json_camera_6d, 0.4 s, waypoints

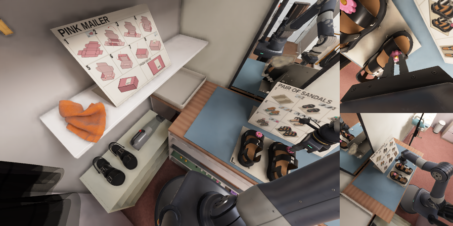R 644 183 585, 0 60 80, 85 -42 32, 15. Base. Camera 707, 0 -59 -81
{"arm": {"position": [0.644, 0.183, 0.585], "rotation": [-0.529, -0.679, 0.509, 0.849, -0.425, 0.316], "gripper": 0.015}, "base": [0.000, 0.000, 0.000]}

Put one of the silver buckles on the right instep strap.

{"arm": {"position": [0.668, 0.201, 0.549], "rotation": [-0.790, -0.493, 0.365, 0.614, -0.630, 0.476], "gripper": 0.035}, "base": [0.000, 0.000, 0.000]}
